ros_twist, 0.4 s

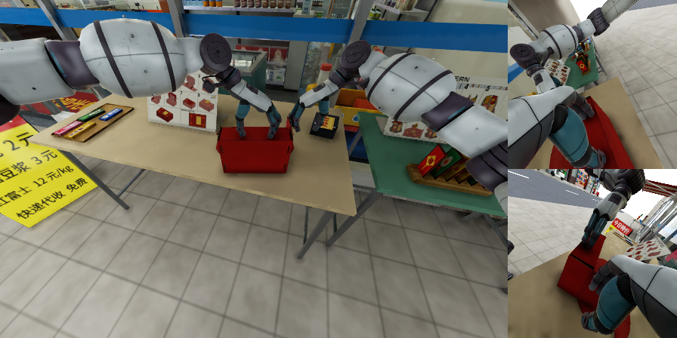R 799 -210 961, -7 0 -100, 2 100 0, 49, tips 22 23 153, 30 93 154, 6 93 154. L 716 -9 995, 0 0 -100, 0 100 0, 79, tips 20 -11 154, 29 -108 155, 6 -113 154. Base. Head 0 48. Camera 224 -1 1345, 67 0 -74, 0 -100 0

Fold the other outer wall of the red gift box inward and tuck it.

right_twist: {linear: {x: 0.064, y: 0.128, z: -0.033}, angular: {x: 0.01, y: 0.58, z: 0.00}}
right_gripper: {position: 0.057}
right_thumb: {thumb_x: 0.000, thumb_y: -0.009, thumb_z: 0.000}
right_index: {index_x: 0.000, index_y: 0.007, index_z: 0.000}
right_middle: {middle_x: 0.000, middle_y: 0.011, middle_z: 0.000}
left_twist: {linear: {x: 0.000, y: 0.000, z: 0.000}, angular: {x: 0.00, y: 0.00, z: 0.00}}
left_gripper: {position: 0.089}
left_thumb: {thumb_x: 0.000, thumb_y: 0.000, thumb_z: 0.000}
left_index: {index_x: 0.000, index_y: 0.000, index_z: 0.000}
left_middle: {middle_x: 0.000, middle_y: 0.000, middle_z: 0.000}
cmd_vel: {linear: {x: 0.000, y: 0.000}, angular: {z: 0.000}}
head: {pan: 0.00, tilt: 0.00}
